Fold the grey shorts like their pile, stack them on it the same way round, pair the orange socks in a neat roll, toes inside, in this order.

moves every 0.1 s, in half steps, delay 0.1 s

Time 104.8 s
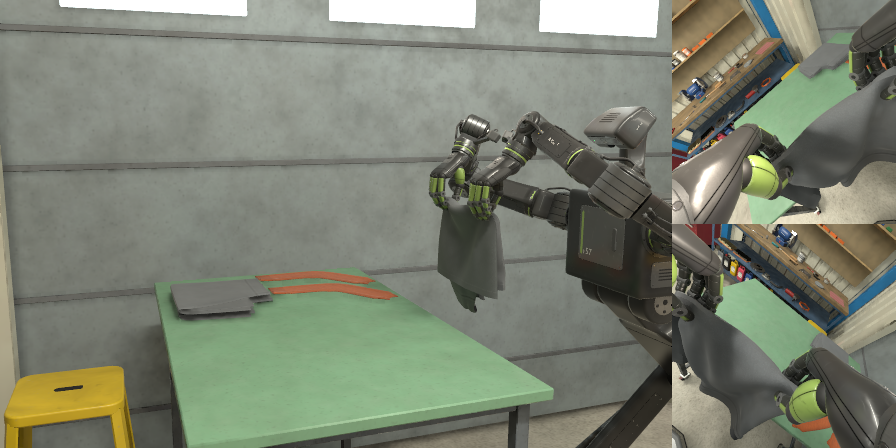C509 R577555665508600495410505457006t517542622i520564625m503562625r487557622l472559609e604545743 L590554622503600507599496516003t517457621i521437625m504440625r487443622l472443609e637531553

R519498538501498497500 L518498536501498497500e495482526
R513498520 L513498520
R505496504500500500500
hold
hold
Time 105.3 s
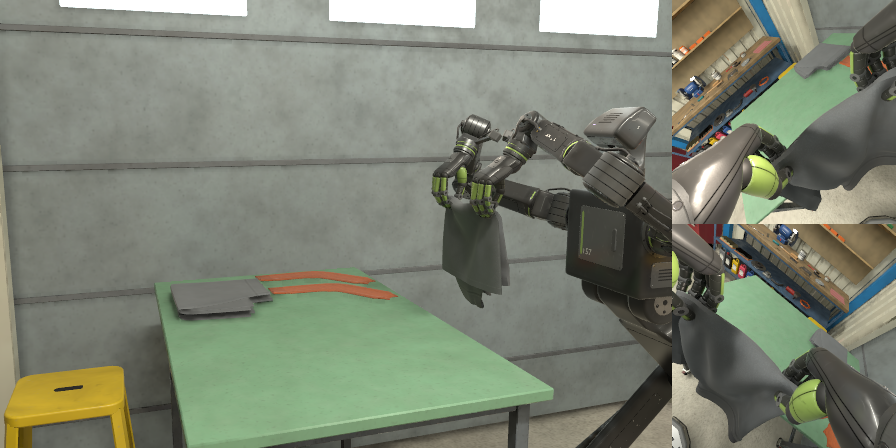C509 R579555671509600495410506457006t517542622i520564625m503561625r487558622l472559609e607547747 L592554627505600508598494517003t517457621i521437625m504440625r487443622l472443609e636529557

hold
hold
L503498498
R503496498
hold
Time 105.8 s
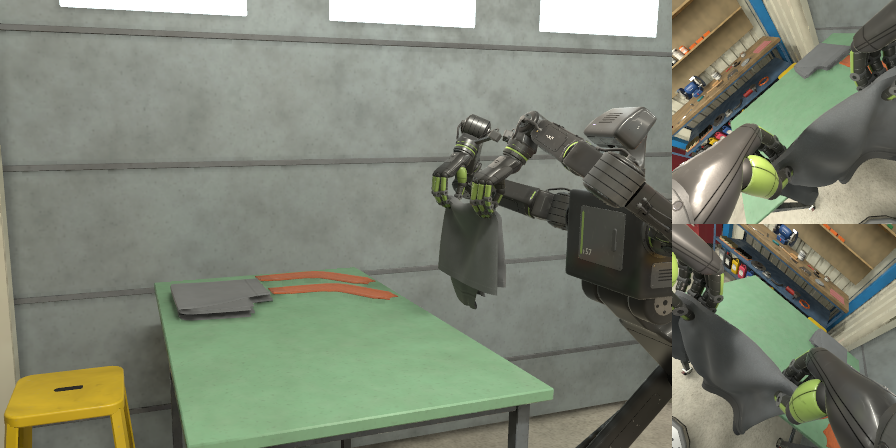C509 R579555671509600495410506457006t517542622i520564625m503561625r487558622l472559609e607547747 L592555627505600508598494517003t517457621i521437625m504440625r487443622l472443609e636529556

R502496496
hold
hold
hold
B502498500
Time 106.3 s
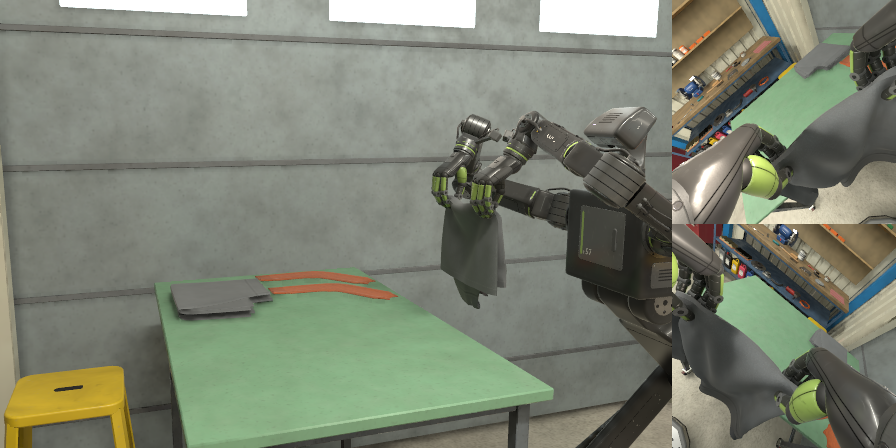C509 R579555670509600495410506457006t517542622i520564625m503561625r487558622l472559609e607547747 L592555627505600508598494517003t517457621i521437625m504440625r487443622l472443609e636529556

B507493500
B513487500
B519482501
B524477501
B529473501
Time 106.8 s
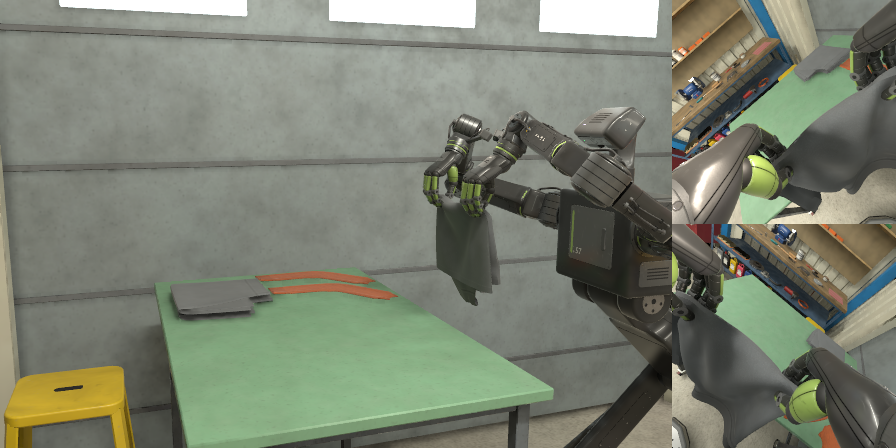C509 R570555675508600495410505457006t517542622i520564625m503561625r487558622l472559609e597547752 L583554631504600508598494517003t517457621i521437625m504440625r487443622l472443609e626529561

B533468501
B537464501
B541461501
B544458501
B547455501
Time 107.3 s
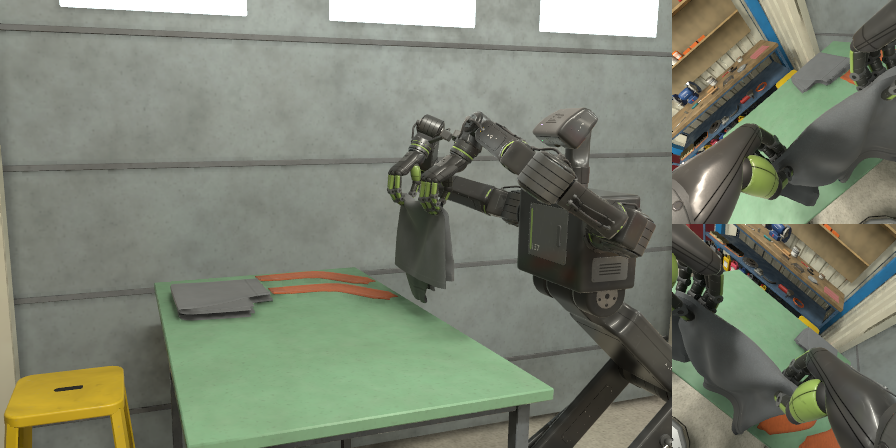C509 R544555688508600495410505456006t517542622i520564625m503561625r487558622l472559609e571547765 L558554644504600508598494517003t517457621i521437625m504440625r487443622l472443609e601529574

B549453501
B550452502
B551451502
B552451501
B551451501
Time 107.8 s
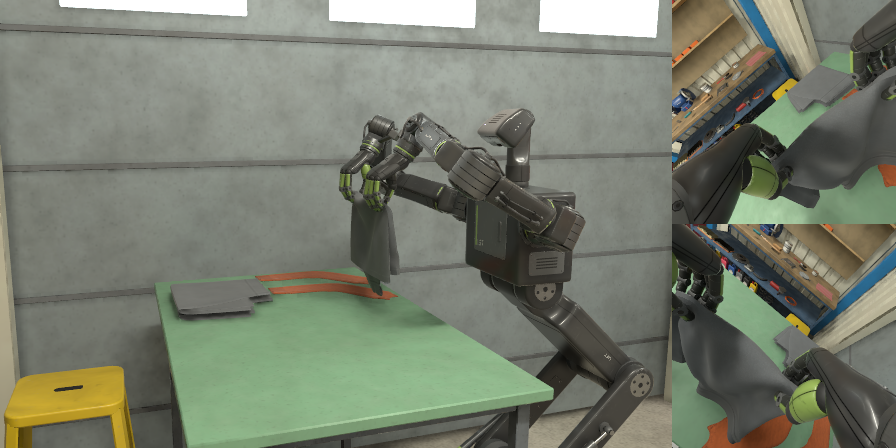C509 R509555705509599495410506456006t517542622i520564625m503561625r487558622l472559609e536547782 L523555661505600508598494518003t517457621i521437625m504440625r487443622l472443609e567529592

B550452502
B548454502
B546456501
B544458501
B540461501
